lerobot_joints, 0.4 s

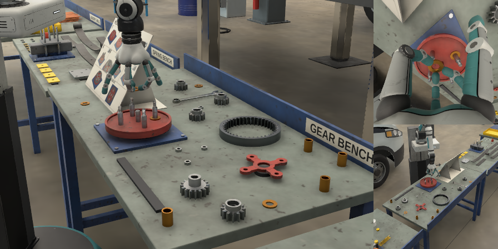R joints -1 36 127 1 17 57, 456 8 127, 1 1 -100, 55 -84 0, 28, tips 0 -22 133, 93 -30 144, 13 18 133, -13 18 133, -89 -29 145. Torso joints 864. Base. Camera 870 -1411 584, -16 92 -37, 99 17 -2
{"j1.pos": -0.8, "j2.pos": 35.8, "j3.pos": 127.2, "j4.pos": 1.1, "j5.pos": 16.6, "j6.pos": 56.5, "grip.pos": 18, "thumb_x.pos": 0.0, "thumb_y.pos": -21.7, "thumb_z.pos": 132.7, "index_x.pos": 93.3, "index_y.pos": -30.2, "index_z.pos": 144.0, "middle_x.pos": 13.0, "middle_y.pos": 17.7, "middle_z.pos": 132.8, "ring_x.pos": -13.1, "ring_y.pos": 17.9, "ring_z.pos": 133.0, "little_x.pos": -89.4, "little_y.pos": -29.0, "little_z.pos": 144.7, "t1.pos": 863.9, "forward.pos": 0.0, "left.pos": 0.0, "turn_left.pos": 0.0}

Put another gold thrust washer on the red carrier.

{"j1.pos": 0.1, "j2.pos": 37.0, "j3.pos": 128.4, "j4.pos": 0.2, "j5.pos": 14.7, "j6.pos": 55.6, "grip.pos": 8, "thumb_x.pos": 0.0, "thumb_y.pos": -15.2, "thumb_z.pos": 128.1, "index_x.pos": 91.7, "index_y.pos": -29.8, "index_z.pos": 143.9, "middle_x.pos": 9.4, "middle_y.pos": 12.4, "middle_z.pos": 128.9, "ring_x.pos": -9.3, "ring_y.pos": 12.8, "ring_z.pos": 129.1, "little_x.pos": -89.5, "little_y.pos": -29.4, "little_z.pos": 144.8, "t1.pos": 864.0, "forward.pos": 0.1, "left.pos": -0.1, "turn_left.pos": 0.0}
